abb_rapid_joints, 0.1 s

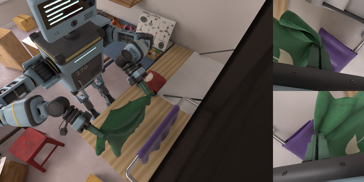R joints 144 63 -116 115 -113 48 -11, 575 -290 1225, 82 18 -54, -57 34 -75, 3. L joints 107 17 -71 98 -140 86 -11, 604 10 1224, 83 -13 -54, 55 15 82, 2. Torso joints 482. Base. Camera 853 -355 1854, -39 43 -81, 78 63 -4
T_ROB_R: MoveAbsJ [144.5,63.1,-116.4,114.8,-113.0,47.6,-11.2], vmax, fine, tool0;
T_ROB_R: g_MoveTo 2.9;
T_ROB_L: MoveAbsJ [106.5,16.7,-71.3,97.8,-140.4,86.4,-11.5], vmax, fine, tool0;
T_ROB_L: g_MoveTo 2.2;
Set_torso [481.9];
Set_base [0.0,0.0,0.0];

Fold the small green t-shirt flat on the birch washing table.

T_ROB_R: MoveAbsJ [140.7,60.9,-116.4,110.6,-116.7,44.8,-9.6], vmax, fine, tool0;
T_ROB_R: g_MoveTo 5.2;
T_ROB_L: MoveAbsJ [105.9,14.1,-73.6,90.4,-142.9,81.2,-15.1], vmax, fine, tool0;
T_ROB_L: g_MoveTo 0.0;
Set_base [0.0,0.2,0.0];
